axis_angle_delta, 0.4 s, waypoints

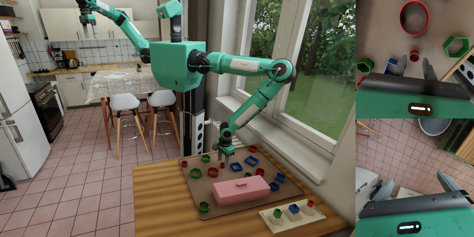R 397 -420 709, 0 0 -100, 0 100 0, 110. L 205 479 49, 0 0 -100, -31 -95 1, 40. Base. Camera 996 850 757, -66 -60 -45, -66 75 -2

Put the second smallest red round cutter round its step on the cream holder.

right position: 0.0 0.1 0.0
left position: 0.0 0.2 -2.2
base: 0.0 0.0 0.0
